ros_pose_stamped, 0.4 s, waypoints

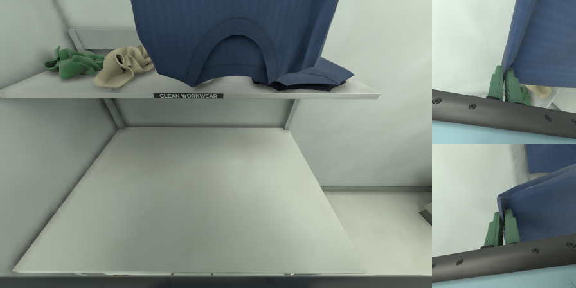R 459 -141 1630, 92 -1 -39, -39 0 -92, 6. L 457 93 1629, 92 -1 -40, -40 -1 -92, 6. Base. Head 0 43. Camera 135 4 1414, 73 0 -68, 0 -100 0
right_pose: {position: {x: 0.4590, y: -0.1413, z: 1.6296}, orientation: {x: -0.588, y: 0.592, z: -0.391, w: 0.388}}
right_gripper: {position: 0.0059}
left_pose: {position: {x: 0.4570, y: 0.0932, z: 1.6295}, orientation: {x: -0.591, y: 0.591, z: -0.392, w: 0.384}}
left_gripper: {position: 0.0056}
base: {forward: 0.0000, left: 0.0000, turn_left: 0.000}
head: {pan: -0.001, tilt: 0.750}

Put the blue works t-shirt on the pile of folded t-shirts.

right_pose: {position: {x: 0.4619, y: -0.1467, z: 1.6286}, orientation: {x: -0.587, y: 0.593, z: -0.390, w: 0.390}}
right_gripper: {position: 0.0000}
left_pose: {position: {x: 0.4596, y: 0.0888, z: 1.6291}, orientation: {x: -0.591, y: 0.591, z: -0.391, w: 0.385}}
left_gripper: {position: 0.0000}
base: {forward: 0.0301, left: -0.0533, turn_left: 0.004}
head: {pan: -0.002, tilt: 0.750}
